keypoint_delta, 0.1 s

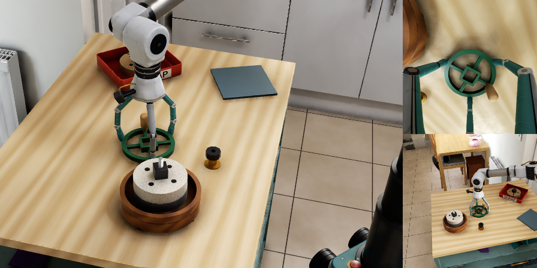R -91 919 1167, 0 100 0, -22 0 98, 125, tips 0 -68 199, 59 34 200, -61 35 199. Base. Camera 932, 3 60 80, 100 -4 0

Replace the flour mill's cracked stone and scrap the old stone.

R500500500497500516504499483t500543496i448470493m556467492 B500500500
